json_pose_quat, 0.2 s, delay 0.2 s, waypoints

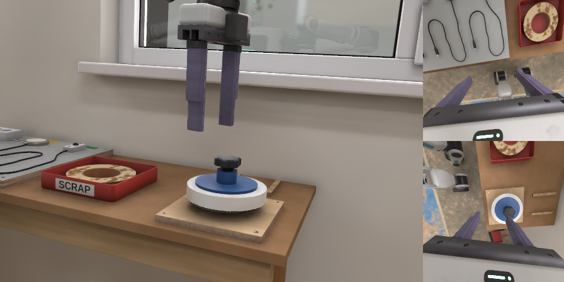R 406 -306 173, 1 0 -100, 98 -21 1, 75. L 341 185 181, 0 0 -100, 0 -100 0, 128. Base. Camera -161 -528 253, 92 36 -18, 37 -93 6
{"right": {"position": [0.406, -0.306, 0.173], "rotation": [0.004, 0.779, 0.627, 0.002], "gripper": 0.075}, "left": {"position": [0.341, 0.185, 0.181], "rotation": [0.000, 1.000, 0.000, 0.000], "gripper": 0.128}, "base": [0.000, 0.000, 0.000]}

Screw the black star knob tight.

{"right": {"position": [0.367, -0.300, 0.175], "rotation": [0.001, 0.777, 0.629, 0.000]}}
